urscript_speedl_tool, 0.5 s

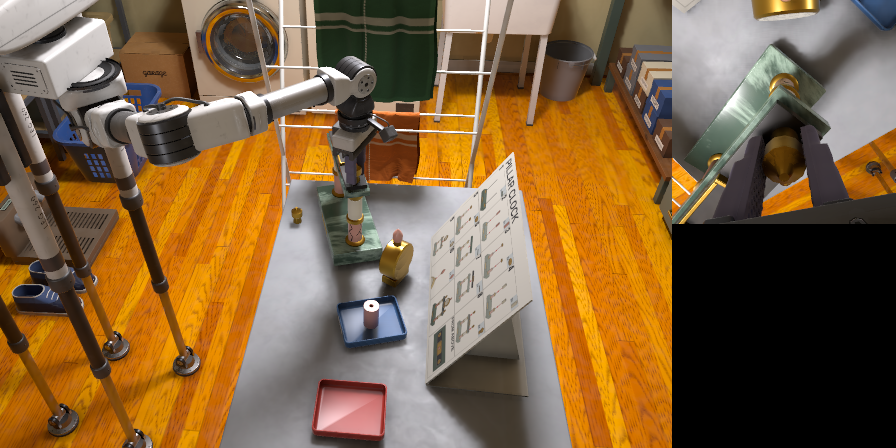R 24 771 1048, 0 100 0, -47 0 -88, 27. Camera 1005, -1 66 75, 100 2 0

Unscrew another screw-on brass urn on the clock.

speedl(in_tool([0.001, 0.000, 0.000, -0.01, -0.01, -1.89]), a=5)
rq_move(255)
